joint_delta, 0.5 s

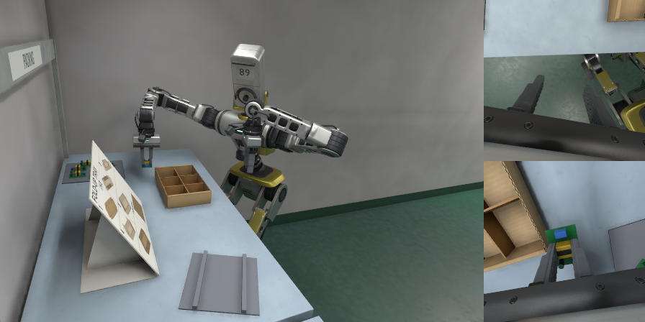R joints 121 60 -118 112 103 -83 -6, 406 -273 93, 1 0 -100, 81 -59 1, 21. L joints 117 57 -87 118 116 -105 20, 340 220 211, 0 0 -100, -71 -71 0, 60. Torso joints 299. Base. Camera 1182 757 615, -77 -52 -36, -59 80 9

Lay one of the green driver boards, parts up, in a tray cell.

R489428520620506550618479 L500500500501499501500500
